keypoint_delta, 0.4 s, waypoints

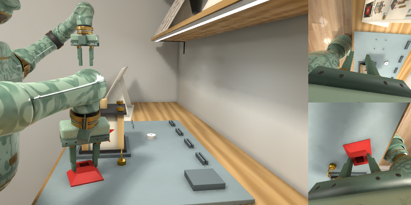R -175 273 586, -11 97 21, -89 0 -45, 43. L -297 29 1071, 0 100 0, 100 0 -1, 35. Base. Camera 322, 0 18 98, 100 -2 0

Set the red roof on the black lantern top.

R499483501492501495510501504 L500500499499500502499500502 B500500500
